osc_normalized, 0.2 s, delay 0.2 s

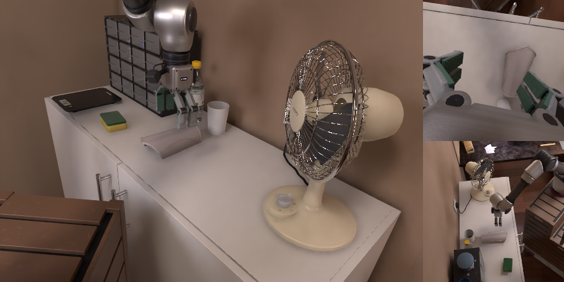R 453 486 144, 0 -2 -100, -57 82 -1, 112. Camera 554 -244 489, 0 87 -48, 100 4 7

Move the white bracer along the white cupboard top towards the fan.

[-0.048, 0.230, -0.096, 0.001, -0.004, 0.094, -1.00]
